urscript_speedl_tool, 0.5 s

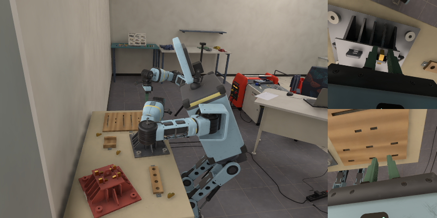R -105 666 1700, -1 100 -1, -25 1 97, 22. L -7 729 1288, 0 100 0, 25 0 -97, 24. Base. Camera 1677, 2 40 92, 100 -5 0

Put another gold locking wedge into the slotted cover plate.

speedl(in_tool([0.000, 0.000, 0.000, 0.00, 0.00, 0.00]), a=5) # right
rq_move(204) # right
speedl(in_tool([-0.031, 0.087, -0.043, 0.00, 0.00, -0.65]), a=5) # left
rq_move(200) # left
set_base([0.000, 0.000, 0.000])
